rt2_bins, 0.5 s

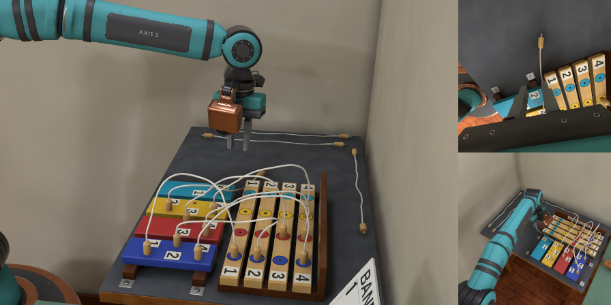R 643 -306 116, -5 -5 -100, 66 -75 0, 27. Base. Camera 45 -1278 642, 46 78 -43, 86 -51 0

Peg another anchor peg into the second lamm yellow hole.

0 162 134 105 152 97 77 193 128 128 128
